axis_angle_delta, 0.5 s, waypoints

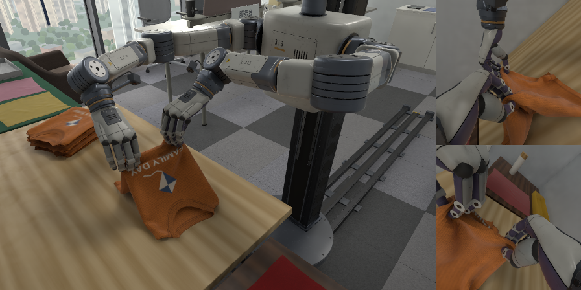R 670 -46 952, 0 9 -100, 5 100 9, 4, tips 16 42 122, 21 61 125, 4 61 125, -12 57 122, -27 59 109. L 540 -41 967, 21 -1 -98, -98 5 -21, 1, tips 16 -43 122, 21 -59 125, 4 -59 124, -12 -55 122, -27 -57 109. Base. Camera 897 537 1387, -55 -63 -55, -75 66 0

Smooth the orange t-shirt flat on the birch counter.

right position: 0.0 0.0 4.0; rotation: 1.00 0.04 0.03 1.3; gripper: 0.0; thumb: 0.1 0.9 -0.3; index: 0.0 -0.7 -0.2; middle: 0.0 -0.3 -0.1; ring: 0.0 0.0 0.0; little: 0.0 0.1 0.0
left position: 0.1 0.0 4.0; rotation: 0.14 -0.95 0.26 0.1; gripper: 0.0; thumb: 0.0 -1.0 -0.4; index: 0.0 0.8 -0.3; middle: 0.0 0.2 -0.1; ring: 0.0 0.0 -0.1; little: 0.0 -0.1 0.0
base: 0.0 0.0 0.0
